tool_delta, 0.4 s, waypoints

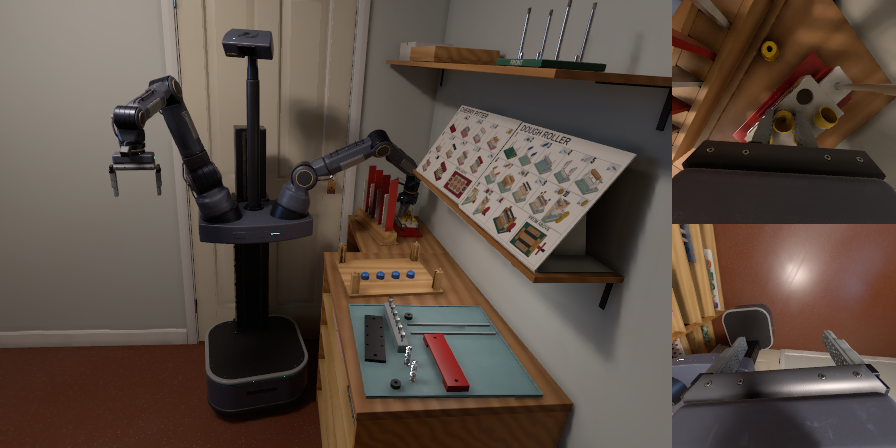R -586 423 1234, 0 100 0, -96 0 -29, 110. L 374 695 1932, -14 98 14, 69 0 73, 29. Base. Camera 772, 2 37 93, 100 -7 0

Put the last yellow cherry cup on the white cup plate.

L499500502500500500499 B500500500
